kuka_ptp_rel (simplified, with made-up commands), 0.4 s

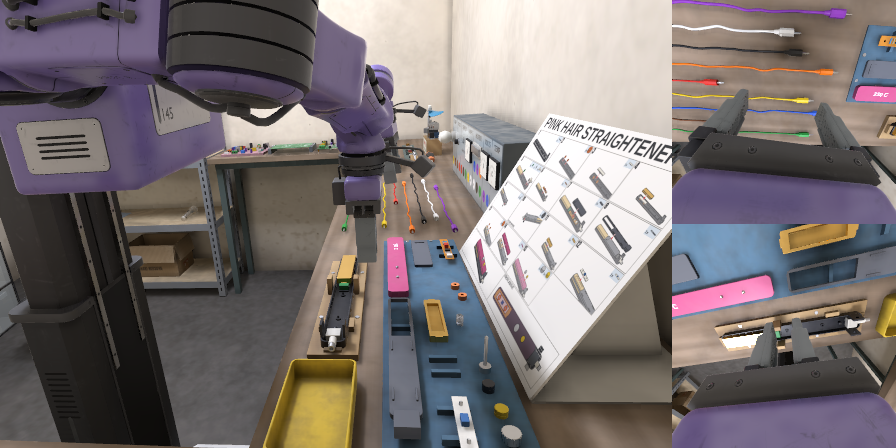R joints 88 28 76 111 56 91 59, 400 -37 93, 0 0 -100, -3 -100 0, 24. L joints 101 84 67 115 58 83 -1, 456 386 121, 16 -2 -99, -15 -99 0, 94. Torso joints 784. Base. Camera 423 -661 348, -10 94 -32, 99 9 -7

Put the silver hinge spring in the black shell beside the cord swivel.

R: PTP_REL {A1 -0.27, A2 0.86, A3 -0.94, A4 -13.33, A5 4.07, A6 -2.48, A7 -13.73}
